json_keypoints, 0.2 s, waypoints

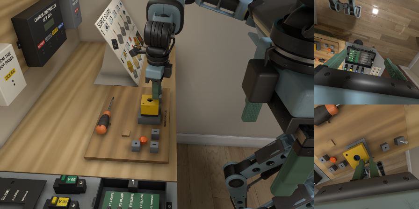R 465 -97 106, 0 -1 -100, -23 -97 1, 16. L 327 351 351, 0 0 -100, 0 100 0, 110. Base. Camera 468 561 578, -1 -79 -62, -100 -1 2
{"right": {"points": [465.0, -96.4, 226.2, 469.4, -79.8, 106.1, 461.1, -114.4, 106.3]}, "left": {"points": [327.3, 350.6, 471.1, 327.3, 415.6, 351.1, 327.4, 285.6, 351.1]}, "base": [0.0, 0.0, 0.000]}

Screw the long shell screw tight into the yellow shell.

{"right": {"points": [464.7, -96.5, 226.8, 460.8, -79.8, 106.7, 469.7, -114.3, 106.9]}, "left": {"points": [327.3, 350.5, 471.2, 327.2, 415.5, 351.2, 327.2, 285.5, 351.2]}, "base": [0.0, -0.2, 0.000]}
